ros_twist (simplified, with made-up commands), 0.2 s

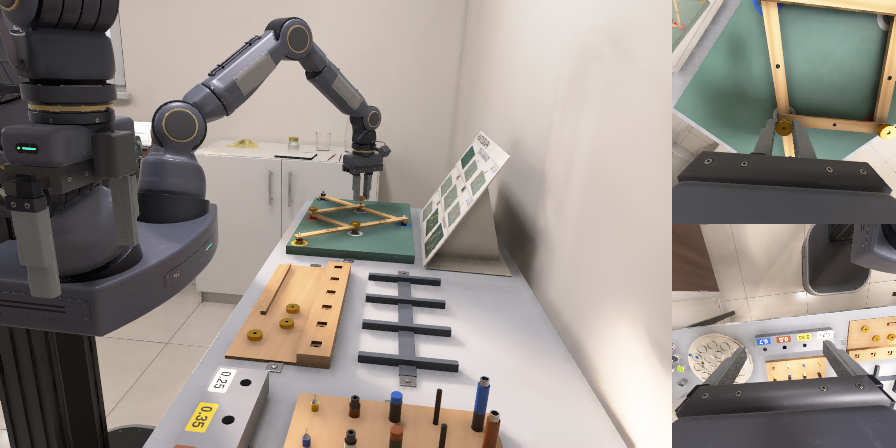R 268 -420 255, 0 0 -100, 0 100 0, 110. L 437 566 69, 0 0 -100, -76 -65 -1, 24. Base. Camera 543 -799 430, -12 94 -31, 99 14 4

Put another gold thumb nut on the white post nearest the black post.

right_twist: {linear: {x: 0.000, y: 0.000, z: 0.000}, angular: {x: 0.00, y: 0.00, z: 0.00}}
right_gripper: {position: 0.110}
left_twist: {linear: {x: 0.002, y: -0.002, z: -0.002}, angular: {x: 0.00, y: 0.01, z: 2.08}}
left_gripper: {position: 0.000}
cmd_vel: {linear: {x: 0.000, y: 0.000}, angular: {z: 0.00}}
